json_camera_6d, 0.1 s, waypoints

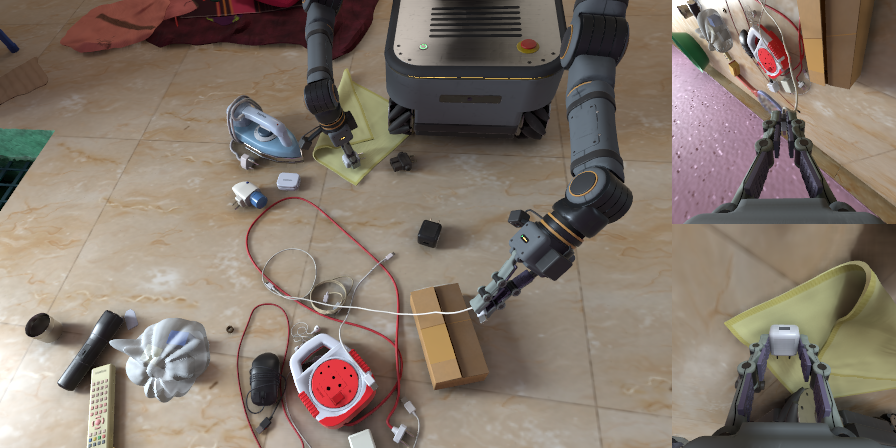R 41 -180 1178, 32 45 83, -35 -76 55, 36. L 239 127 710, -58 73 35, 80 45 39, 6. Camera 915, -12 -54 -83
{"right": {"position": [0.041, -0.180, 1.178], "rotation": [-0.880, 0.465, 0.091, -0.346, -0.762, 0.547], "gripper": 0.036}, "left": {"position": [0.239, 0.127, 0.710], "rotation": [-0.128, -0.507, 0.852, 0.801, 0.454, 0.390], "gripper": 0.006}}

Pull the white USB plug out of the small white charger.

{"right": {"position": [0.041, -0.178, 1.179], "rotation": [-0.882, 0.462, 0.089, -0.346, -0.765, 0.543], "gripper": 0.056}, "left": {"position": [0.238, 0.128, 0.709], "rotation": [-0.128, -0.508, 0.852, 0.801, 0.454, 0.390], "gripper": 0.000}}
